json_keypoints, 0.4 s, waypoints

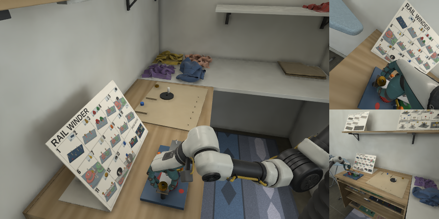R 595 -257 82, 0 0 -100, 86 -50 0, 33, tips 15 23 124, 23 71 126, 6 71 125, -10 41 65, -21 39 58. Base. Camera 684 162 642, -18 -82 -54, -98 21 0
{"arm": {"points": [595.2, -257.5, 201.6, 572.0, -243.7, 81.7, 617.8, -270.5, 81.5], "thumb": [15.1, 22.6, 124.2], "index": [23.4, 70.5, 125.7], "middle": [5.9, 70.8, 125.2], "ring": [-10.2, 40.5, 64.5], "little": [-21.5, 39.1, 58.3]}, "base": [0.0, 0.0, 0.000]}

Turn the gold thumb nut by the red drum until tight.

{"arm": {"points": [596.0, -258.2, 201.5, 571.6, -266.6, 81.4, 620.7, -248.5, 81.6], "thumb": [15.1, 23.2, 124.2], "index": [23.4, 70.5, 125.8], "middle": [6.0, 70.6, 125.2], "ring": [-10.2, 40.5, 65.6], "little": [-21.0, 39.1, 59.8]}, "base": [-0.1, -0.1, 0.000]}
